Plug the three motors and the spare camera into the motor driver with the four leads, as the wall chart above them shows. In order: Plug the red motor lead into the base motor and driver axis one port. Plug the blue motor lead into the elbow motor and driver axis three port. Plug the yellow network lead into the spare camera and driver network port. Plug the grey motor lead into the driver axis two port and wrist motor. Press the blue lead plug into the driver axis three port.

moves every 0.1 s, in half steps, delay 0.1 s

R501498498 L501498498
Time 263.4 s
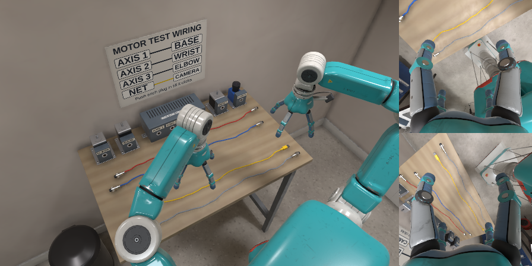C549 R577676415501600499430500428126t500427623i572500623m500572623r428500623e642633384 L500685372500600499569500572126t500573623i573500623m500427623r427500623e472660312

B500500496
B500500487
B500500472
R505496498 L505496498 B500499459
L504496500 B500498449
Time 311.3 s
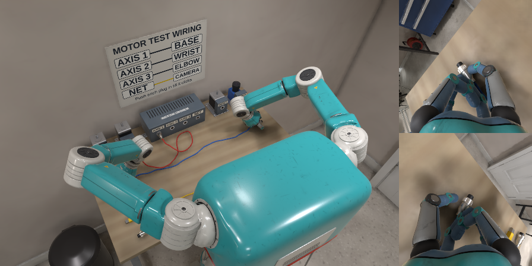C549 R574759488554579530552497414037t500473622i483500577m500524623r511500599e606678467 L422758399448579468450502587010t500515621i483500577m500491620r511500598e424671364

R496462495e502472501
R487456490t500499501
R480462483t500499501
R471474478500498500500
R471484478
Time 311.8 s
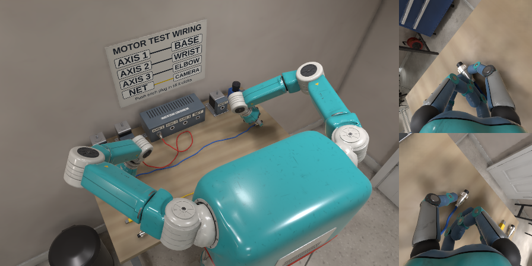C549 R570750485554579530552497414039t500472623i483500577m500524623r511500599e605673467 L422758399448579468450502587010t500515621i483500577m500491620r511500598e424671364

R482490484
hold
R501498498
hold
Rt500509500
Rt500512501
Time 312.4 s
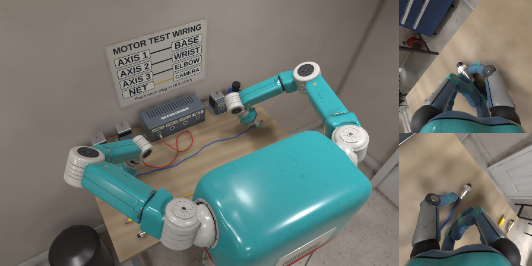C549 R566749483554579530552497415039t500472623i483500577m500524623r511500599e602672467 L422758399448579468450502587010t500515622i483500577m500491620r511500598e424671364

Rt500513500
hold
hold
hold
Rt500501499
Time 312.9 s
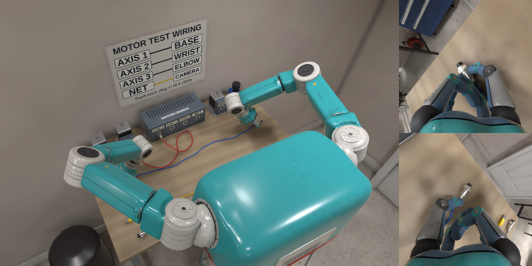C549 R567749483554579530552497415024t500486624i483500577m500524623r511500599e602672467 L422758399448579468450502587010t500515622i483500577m500491620r511500598e424671364

Rt500502498
Rt500503498
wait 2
R509502508500498500500
R517510518500496500500
R523516521500496500500
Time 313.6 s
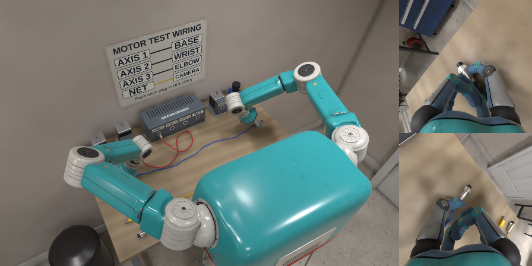C549 R568750484553579531553497415021t500489621i483500577m500524623r511500599e602672467 L422758399448579468450502587010t500515621i483500577m500491620r511500598e424671364

R520518517500496500500
R517520515500496500500t500499500
R514524511500496500500
R509524508
R505518503
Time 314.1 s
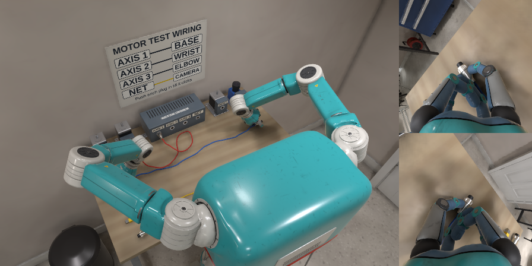C549 R572757489552579533556497417022t500489621i483500577m500524623r511500599e606675467 L422758399448579468450502587010t500515621i483500577m500491620r511500598e424671364

R503510499
hold
hold
hold
R500496496
hold
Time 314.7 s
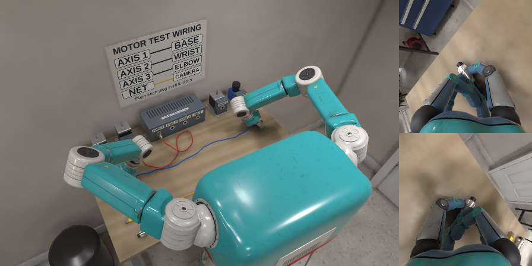C549 R573759489552579533556497417022t500488621i483500577m500524623r511500599e606677467 L422758399448579468450502587010t500515622i483500577m500491620r511500598e424671364

hold
hold
Rm500493501
Rm500489498
Rm500489497
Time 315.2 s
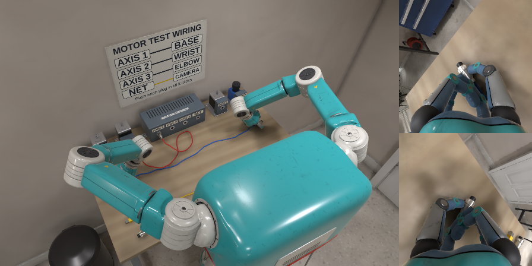C549 R573759489552579533556497417019t500488621i483500577m500521624r511500599e606677467 L422758399448579468450502587010t500515622i483500577m500491620r511500598e424671364

Rm500487495
Rt500501500m500488495
Rt500505497m500488494
Rt500508495m500487493
Rm500487492
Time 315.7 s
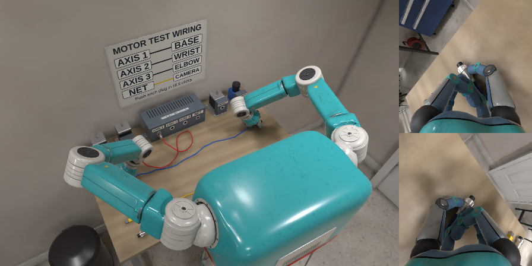C549 R573759489552579533556497417011t500486622i483500577m500510621r511500599e606677467 L422758399448579468450502587010t500515622i483500577m500491620r511500598e424671364

hold
Rt500507496
Rt500506496
hold
R500494496 L501496498
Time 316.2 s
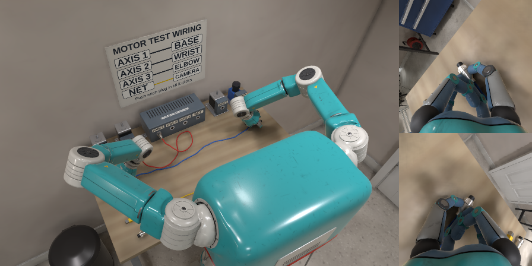C549 R573759489552579533556497417010t500486621i483500577m500509620r511500599e606677467 L422758399448579468450502587010t500515621i483500577m500491620r511500598e424671364

R498476492500498500500 L501486498500502500500
R494458487500494500500 L502478497500504500500
R482452480500484500500 L503474495500514500500
R467452473500474500500 L503474495500524500500
R453462469500468500500 L502474497500532500500
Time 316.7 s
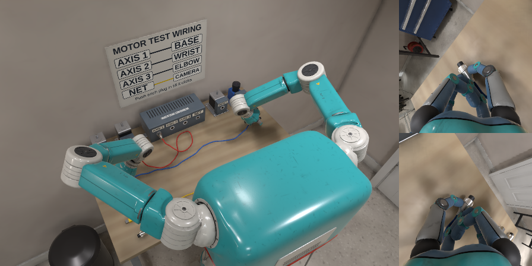C549 R570751486549579537563497423010t500486621i483500577m500509620r511500599e606672467 L422754398445579472457503590010t500515621i483500577m500492619r511500598e423669363

R445474467502466501500 L502474497502536501500
R443484467502464501500 L500474500502536501500
R440490468500464500500 L499476502500536500500
R440492471500464500500 L498480508500538500500
R441492469501464503500 L494486513500538500500
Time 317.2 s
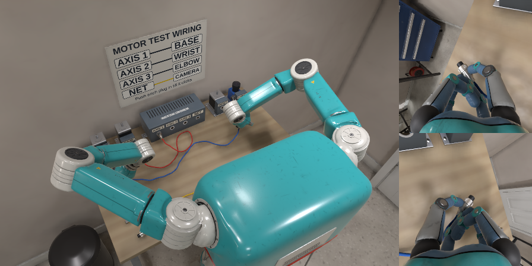C549 R553746478534579551585497448010t500486621i483500577m500509620r511500599e598668466 L422748399439579492489502599009t500515622i483500577m500492619r511500598e421662357

R443492467499464502500 L491492515502536501500
R440492468499464502500e461490488 L490496517502536501500
R439492470502464501500 L490498517500538500500e495490481
R441492469502466501500 L491498518500538500500e495488481
R443492470499466502500 L491496518502538501500e493492477
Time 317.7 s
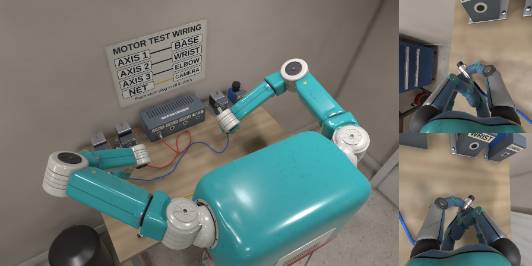C549 R538745471516579559597498477010t500486621i483500577m500509620r511500599e588666463 L420747404440579512522502598009t500515622i483500577m500492619r511500598e419659351

R440492471499464502500 L491498518502538501500e493494477
R439494473502464501500 L490500517501536498500
R440496475500464500500 L490498517501536498500
R438498483499464502500 L488498516502538501500
R436502489499466502500 L490500517502538501500
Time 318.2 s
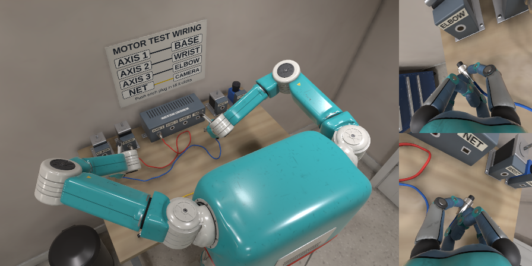C549 R519744463493580560599499514010t500486621i483500577m500509620r511500599e580665459 L417747411449579535557501582009t500515622i483500577m500492619r511500598e418658344

R437508499499466502500 L490502517500538500500
R438512509499464502500 L488502516500538500500
R440516518502464501500 L488502516501536498500
R445518521502466501500 L488502516501534498500e495508478
R453516523499474502500 L490502517502528501500e495514485
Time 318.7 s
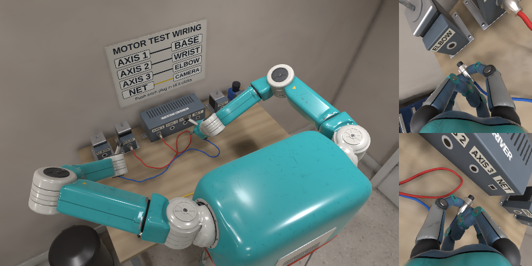C549 R501748465473580554589499545010t500485621i483500577m500509619r511500599e575668457 L414749416465579551582500557009t500515622i483500577m500492619r511500598e416657338

R464512520499484502500 L490502517502518501500e498512496
R481508512499492502500
L499498502
L501496498500500500500
L501496498
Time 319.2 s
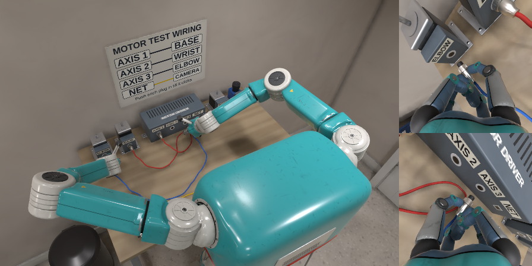C549 R494751469467580550584500555010t500485621i483500577m500509619r511500599e573672456 L412750419470578555588500547009t500515622i483500577m500492619r511500598e416659336

hold
R500496500 L500498500498500499500
R497496510499500497500 L493498508493496496500
R491496518498502496500 L488494516490494494500
R490498520495502497500 L488494521491494495500
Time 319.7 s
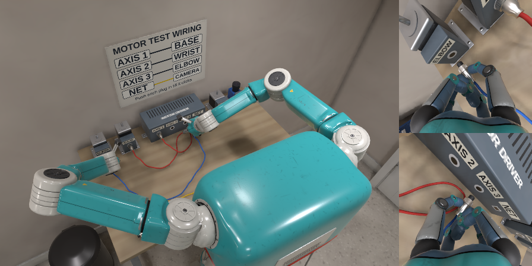C549 R494750470468581550584500555010t500485621i483500577m500509620r511500599e573672456 L411750420471581552587500549009t500515622i483500577m500492619r511500598e416658338

R492498516 L490494517493496496500
R493496512 L492496514
R494496510 L493496512
R494498510 L494496510
R494498510 L495496509
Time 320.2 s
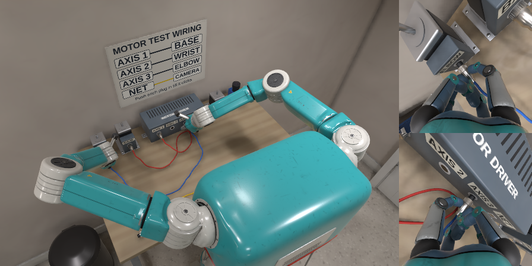C549 R492751474469582548584500554010t500485621i483500577m500509620r511500599e572673455 L408750425472584547586500551009t500515622i483500577m500492619r511500598e418656345

L496496507
hold
hold
R495496511 L494496513
R491496518 L491496518
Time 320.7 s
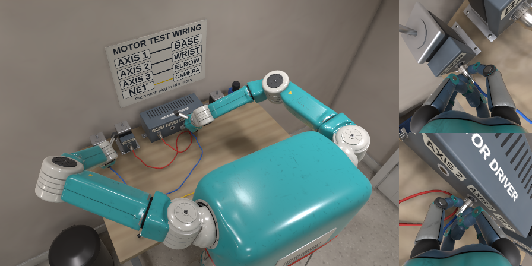C549 R491751475469582548584500554010t500485621i483500577m500509620r511500599e572674455 L408750425472584547586500551009t500515622i483500577m500492619r511500598e418656346

R490498520 L489494522
R489498522 L489496522
hold
R494498510 L495496516
R499498502 L499496509
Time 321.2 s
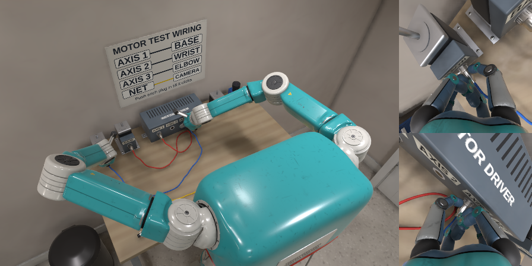C549 R490751477469582548584500554010t500485621i483500577m500509619r511500599e571674454 L407750426472584547586500551009t500516622i483500577m500493618r511500598e419657347

R503496495 L504496500e499498495
R504496493 L504496498e499498497
Le500500500
hold
hold
Lt500504500m500496500
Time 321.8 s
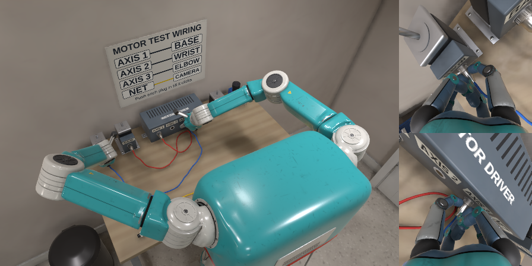C549 R490751477469582549584500554010t500485621i483500577m500508619r511500599e571674455 L407749426472584547586500551009t500515622i483500577m500492619r511500598e419656346

Lt500511501m500493500
hold
Lm500493499
Lt500503500m500491502
Lm500490504
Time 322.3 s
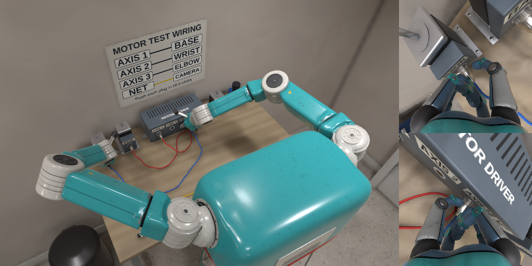C549 R490751477469582549584500554010t500485621i483500577m500509619r511500599e572674455 L407749426472583548586500551027t500526623i483500577m500485618r511500598e419656346

Lm500493504
hold
Lm500499502
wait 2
Rt500490499m500507500
Rt500489500
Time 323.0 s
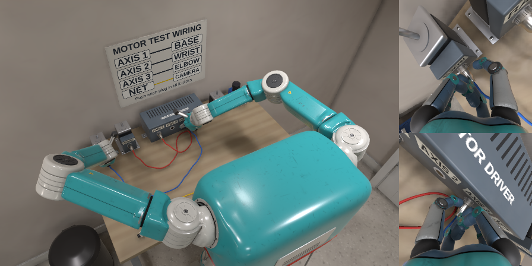C549 R490750477469582549584500554010t500485621i483500577m500509619r511500599e572674455 L407749426472583547586500551037t500526622i483500577m500476623r511500598e419656346

Rt500489500
Rt500492499m500508501
Rt500500498m500511503
Rt500503498m500508503
Rt500504499
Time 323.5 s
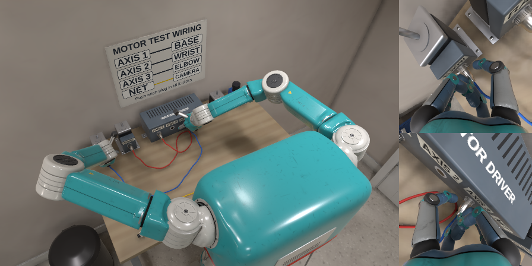C549 R491751476469582548584500554034t500474620i483500577m500521621r511500599e572674455 L407749426472583548586500551036t500526622i483500577m500477623r511500598e419656346

hold
Rt500501501m500500501
Rt500500501
Rt500499501
Rt500499501
R502496497t500498501 L502494497
R509482489t500498502 L506482490
R520466479500504500500t500498502 L512470479500498500500
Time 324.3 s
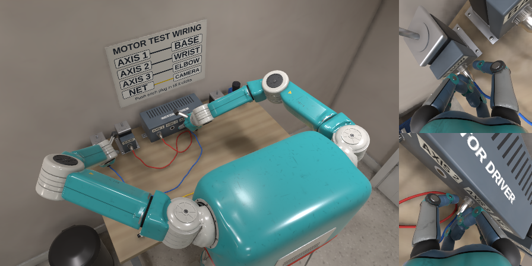C549 R491751476469582548584500554035t500475621i483500577m500523623r511500599e572673455 L407749426472583548586500551036t500526622i483500577m500477623r511500598e419656346

R533462469500512500500t500498502 L519468472502490501500
R544466461501520498500t500498501e510462506 L521470469502482501500
R549472457500526500500 L523478465500474500500
R553480459500532500500 L526480464500470500500e501490491
R554484460501536498500 L527482463501468503500e501492498
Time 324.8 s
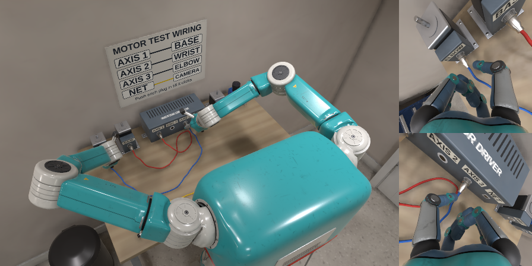C549 R499743469475582552590499545037t500472623i483500577m500523623r511500599e575665457 L411743420467583545581500559036t500527622i483500577m500477623r511500598e418653339

R554488460501536498500 L527486463501466503500e500496500
R558492463500536500500 L527490463502466501500e501500505
R561494469502536501500 L529490464502466501500
R564496476501536498500 L529490464501466503500
R565500478501536498500 L528494461499466502500
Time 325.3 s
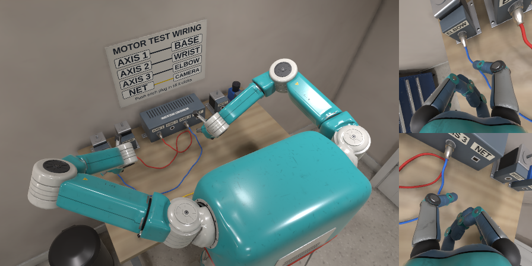C549 R515740459493581558599500513038t500472623i483500577m500523623r511500599e576662457 L418739410454582534559500581036t500527622i483500577m500477623r511500598e418651340

R566502484501536498500 L529496464499468502500
R567504487501536498500 L531498465501468503500
R566506491501536498500 L531502465501466503500
R567508494501536498500 L531504465499466502500e506506532
R568510497500536500500 L531506468499466502500e509506536
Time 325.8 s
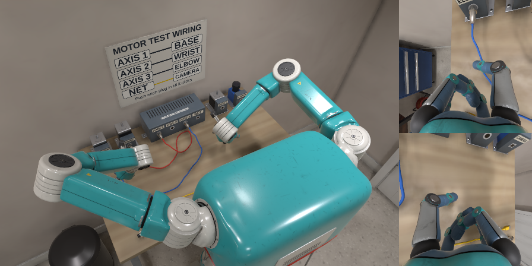C549 R535741454515580557597499475038t500472623i483500577m500523623r511500599e580664459 L427739399443581516527500596036t500527622i483500577m500477623r511500598e419653345

R567510501500536500500 L533508469499466502500e509512536
R568512499501534498500 L533512469499466502500e509518536
R567510498501534498500 L530514469499468502500e508520533
R567510498501536498500e530502511 L532516470499468502500e508522533
R565510497501536498500e524486507 L532514470499466502500e509522531
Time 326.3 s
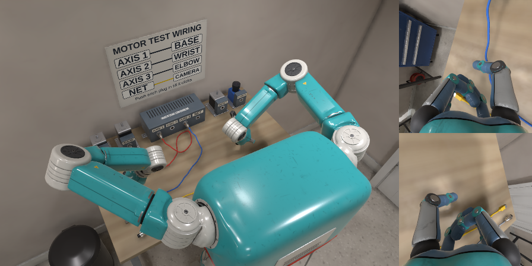C549 R554745454534580550583499445038t500472623i483500577m500523623r511500599e589668463 L436742390440580496496501600036t500527622i483500577m500477623r511500598e421657355

R566508496498536499500e527486509 L530512469500466500500e509522524
R567506494498536499500e540500510 L530512469500466500500e508524521
R568506492501534498500 L531510468499468502500e510522522
R568506492501532498500 L531508468499470502500
R567506489500524500500 L530508467499478502500
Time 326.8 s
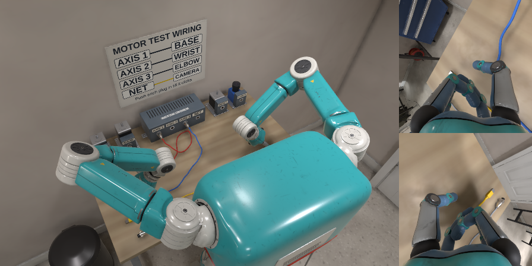C549 R573747453550579536560498420038t500472623i483500577m500523623r511500599e598666466 L444746381443579477465502594036t500527622i483500577m500477623r511500598e423663362

R565504486500514500500 L528506465500486500500
R558502486500508500500 L528504465
R545500488 L526502469500498500500
R526498492 L516500482
hold
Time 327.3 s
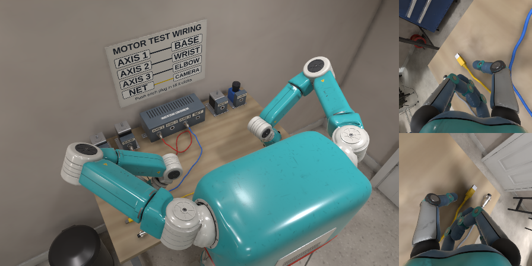C549 R589749449554579529549498413038t500472623i483500577m500523623r511500599e611667468 L452748372446579471454501589036t500527622i483500577m500477623r511500598e424667364

hold
L501498498
L501498498t500498501
Lt500489502
Lt500489501
Lt500490500
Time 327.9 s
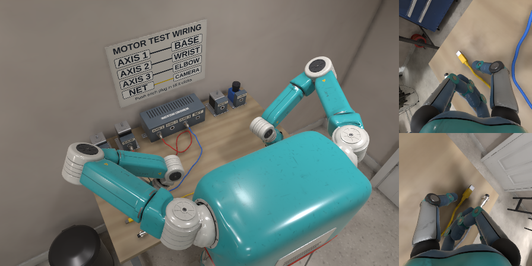C549 R590749449554579529549498413038t500472623i483500577m500523623r511500599e612667468 L453748371446579470454502589034t500524624i483500577m500477623r511500598e424667364

Lt500495499
hold
hold
Lt500498499
Lt500497498
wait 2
Rt500512501
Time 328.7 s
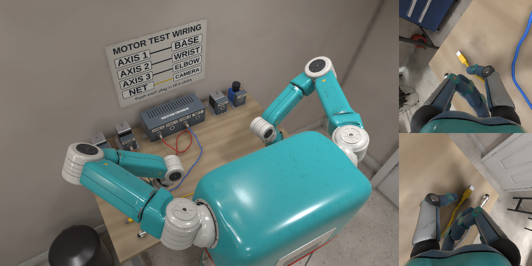C549 R590749449554579529549498413038t500472623i483500577m500523623r511500599e612667468 L453748371446579470454502589021t500511622i483500577m500477623r511500598e424667364

hold
Rt500513499
Rt500507499
hold
Rt500501500
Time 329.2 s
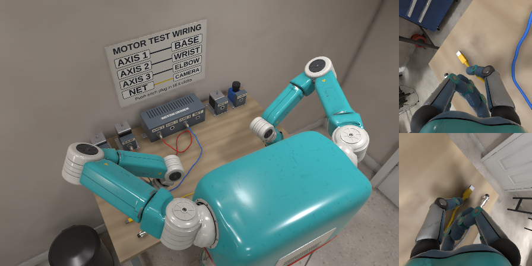C549 R590749449554579529549498413025t500485623i483500577m500523623r511500599e612667468 L453748371446579470454502589021t500511621i483500577m500477623r511500598e424667364

Rt500501499
Rt500502498
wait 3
R511504505 L488504493500498500500
R523512512501500498500 L475510487500496500500
R526518511 L472514485500496500500
